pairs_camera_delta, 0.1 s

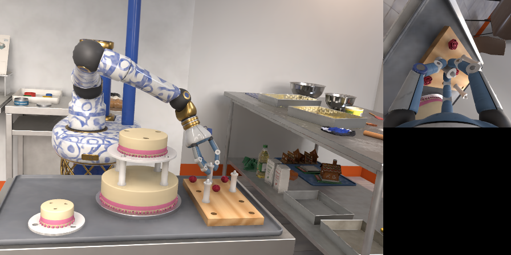R 64 134 1328, 41 91 -8, 41 -26 -87, 14, tips 0 -10 147, 9 5 147, -21 12 148. Base. Camera 480, 9 -97 -21

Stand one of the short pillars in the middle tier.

position x=+0 y=-1 z=+0 grip=-14 thumb thumb_x=+0 thumb_y=+1 thumb_z=+0 index index_x=-1 index_y=+0 index_z=+0 middle middle_x=+6 middle_y=-3 middle_z=-2 | base forward=+0 left=+0 turn_left=+0.0
